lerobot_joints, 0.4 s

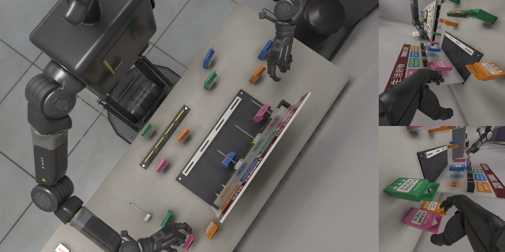R joints 24 50 -24 69 109 -52 -134, 545 -390 135, 75 2 -67, -2 100 0, 70, tips 15 5 125, 24 89 126, 6 89 125, -10 40 66, -22 39 59. L joints 48 76 -68 98 121 -32 -111, 477 340 203, 64 0 -76, 1 100 0, 70, tips 15 -4 124, 24 -89 125, 7 -89 125, -10 -40 66, -21 -39 59. Torso joints 393. Base. Camera 408 -158 1302, -8 11 -99, 81 59 0
{"right_j1.pos": 24.1, "right_j2.pos": 50.3, "right_j3.pos": -23.8, "right_j4.pos": 69.0, "right_j5.pos": 108.8, "right_j6.pos": -51.6, "right_j7.pos": -133.5, "right_grip.pos": 73, "right_thumb_x.pos": 14.8, "right_thumb_y.pos": 4.5, "right_thumb_z.pos": 124.7, "right_index_x.pos": 23.6, "right_index_y.pos": 89.3, "right_index_z.pos": 125.7, "right_middle_x.pos": 5.9, "right_middle_y.pos": 89.4, "right_middle_z.pos": 125.3, "right_ring_x.pos": -9.9, "right_ring_y.pos": 40.5, "right_ring_z.pos": 65.9, "right_little_x.pos": -21.7, "right_little_y.pos": 39.5, "right_little_z.pos": 59.4, "left_j1.pos": 48.4, "left_j2.pos": 75.6, "left_j3.pos": -67.9, "left_j4.pos": 98.0, "left_j5.pos": 121.1, "left_j6.pos": -32.0, "left_j7.pos": -111.1, "left_grip.pos": 73, "left_thumb_x.pos": 14.9, "left_thumb_y.pos": -4.3, "left_thumb_z.pos": 124.5, "left_index_x.pos": 24.1, "left_index_y.pos": -89.1, "left_index_z.pos": 125.3, "left_middle_x.pos": 6.7, "left_middle_y.pos": -89.3, "left_middle_z.pos": 125.5, "left_ring_x.pos": -10.3, "left_ring_y.pos": -40.1, "left_ring_z.pos": 65.7, "left_little_x.pos": -21.2, "left_little_y.pos": -39.1, "left_little_z.pos": 59.3, "t1.pos": 392.6, "forward.pos": 0.0, "left.pos": 0.0, "turn_left.pos": 0.0}

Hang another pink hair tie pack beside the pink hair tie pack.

{"right_j1.pos": 30.7, "right_j2.pos": 42.0, "right_j3.pos": -25.0, "right_j4.pos": 53.2, "right_j5.pos": 107.4, "right_j6.pos": -55.0, "right_j7.pos": -143.0, "right_grip.pos": 54, "right_thumb_x.pos": 14.8, "right_thumb_y.pos": 14.6, "right_thumb_z.pos": 124.7, "right_index_x.pos": 23.6, "right_index_y.pos": 79.2, "right_index_z.pos": 125.7, "right_middle_x.pos": 5.9, "right_middle_y.pos": 78.0, "right_middle_z.pos": 125.3, "right_ring_x.pos": -9.9, "right_ring_y.pos": 40.8, "right_ring_z.pos": 65.9, "right_little_x.pos": -21.5, "right_little_y.pos": 39.4, "right_little_z.pos": 58.7, "left_j1.pos": 48.4, "left_j2.pos": 75.7, "left_j3.pos": -67.8, "left_j4.pos": 98.0, "left_j5.pos": 121.1, "left_j6.pos": -32.0, "left_j7.pos": -111.1, "left_grip.pos": 73, "left_thumb_x.pos": 14.9, "left_thumb_y.pos": -4.3, "left_thumb_z.pos": 124.4, "left_index_x.pos": 24.1, "left_index_y.pos": -89.3, "left_index_z.pos": 125.2, "left_middle_x.pos": 6.7, "left_middle_y.pos": -89.5, "left_middle_z.pos": 125.5, "left_ring_x.pos": -10.4, "left_ring_y.pos": -40.0, "left_ring_z.pos": 65.6, "left_little_x.pos": -20.8, "left_little_y.pos": -39.5, "left_little_z.pos": 59.3, "t1.pos": 392.7, "forward.pos": 0.1, "left.pos": 0.0, "turn_left.pos": 0.0}
